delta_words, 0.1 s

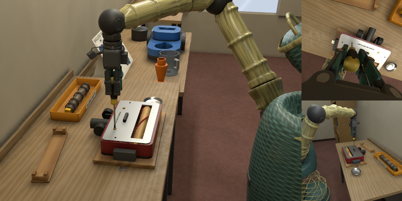R -120 539 1185, 0 100 -1, 8 1 100, 31. Camera 744, 1 44 90, 100 -2 0

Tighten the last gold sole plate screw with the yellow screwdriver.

R left 1 down 2 near 1 cw 27 close 9
